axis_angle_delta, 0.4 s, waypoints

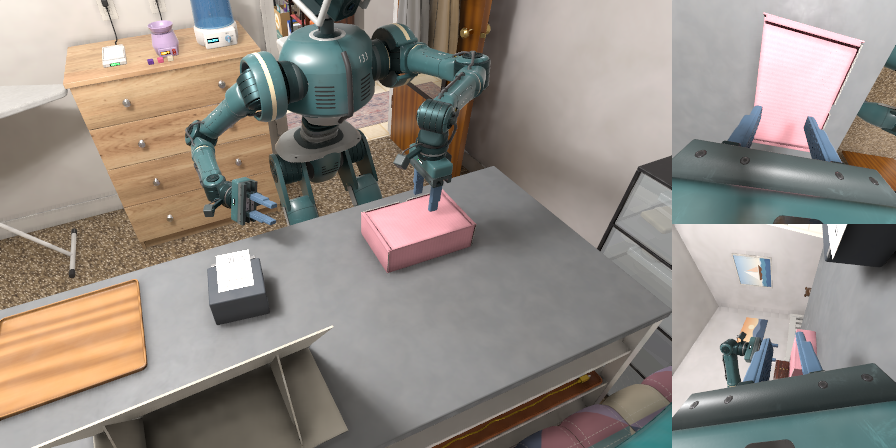R 349 -331 113, 91 41 8, 20 -27 -94, 33. L 529 -5 157, 0 0 -100, -99 12 0, 60. Base. Camera 1166 -550 805, -67 33 -66, 46 89 -3

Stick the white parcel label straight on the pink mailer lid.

right position: 0.6 -11.3 -3.5; rotation: 0.62 0.49 -0.62 27.8; gripper: 3.0
left position: 0.0 0.0 0.0; rotation: 0.56 0.76 0.32 0.1
